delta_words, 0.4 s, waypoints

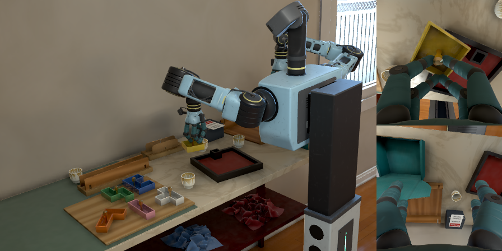R 382 572 2001, 1 100 0, -72 0 -69, 112, tips 19 -66 131, 19 66 131, -19 66 131, -19 -66 131. L -9 737 1843, 1 100 0, 66 -1 75, 8, tips 19 11 130, 19 -14 130, -19 -5 130, -19 5 130. Base. Camera 872, -2 34 94, 100 6 0

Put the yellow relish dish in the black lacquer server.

R right 6 away 1 tipaway 0 L right 6 up 3 away 1 tipaway 0 close 8t500482490i500529483m500527482r500473482
